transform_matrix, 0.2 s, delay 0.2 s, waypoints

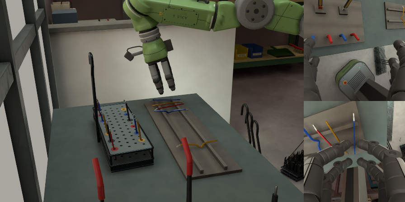R 372 -564 61, -19 20 -96, -73 -68 0, 8, tips 18 -12 147, 18 12 146, -18 12 147, -18 -12 147. L 601 37 140, 11 -58 -81, -59 -69 41, 126, tips 18 74 147, 18 -74 147, -18 -74 147, -18 74 147. Base. Camera 1067 92 394, -65 -67 -37, -71 70 -3
right matrix: 0.657 -0.730 -0.188 0.372 -0.701 -0.684 0.203 -0.564 -0.277 -0.002 -0.961 0.061; gripper: 0.008; thumb: 0.018 -0.012 0.147; index: 0.018 0.012 0.146; middle: -0.018 0.012 0.147; ring: -0.018 -0.012 0.147
left matrix: 0.800 -0.589 0.114 0.601 -0.429 -0.695 -0.577 0.037 0.419 0.413 -0.809 0.140; gripper: 0.126; thumb: 0.018 0.074 0.147; index: 0.018 -0.074 0.147; middle: -0.018 -0.074 0.147; ring: -0.018 0.074 0.147
base: 0.000 0.000 0.000

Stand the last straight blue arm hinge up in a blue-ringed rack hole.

right matrix: 0.659 -0.727 -0.193 0.372 -0.700 -0.687 0.198 -0.565 -0.276 0.005 -0.961 0.038; thumb: 0.019 -0.012 0.147; index: 0.018 0.011 0.146
left matrix: 0.800 -0.589 0.114 0.601 -0.429 -0.694 -0.577 0.037 0.420 0.413 -0.808 0.140
